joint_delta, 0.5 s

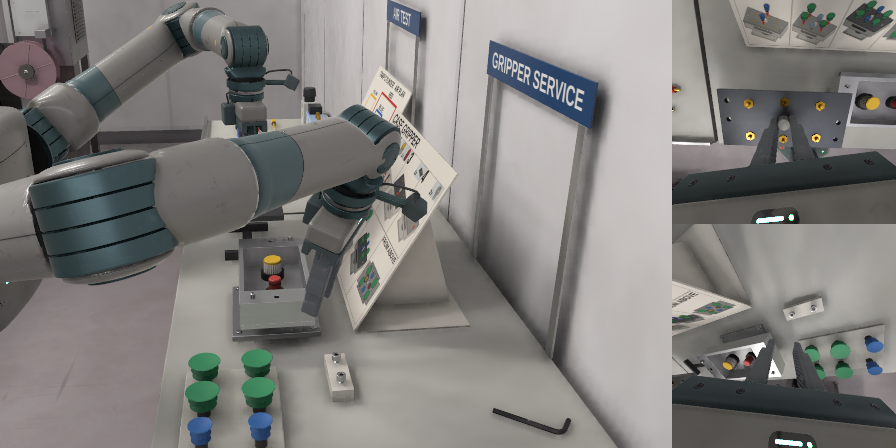R joints 114 37 -107 92 -51 82 -108, 591 -154 122, -20 28 -94, -41 -90 -18, 34. L joints 126 50 -106 122 -64 89 -96, 470 249 149, 0 0 -100, 27 -96 0, 21. Torso joints 598. Base. Camera 571 -1010 584, 5 92 -38, 100 -5 1

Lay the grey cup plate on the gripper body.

R494492511505422543295500 L469299521412518436593479 T501 B500500500
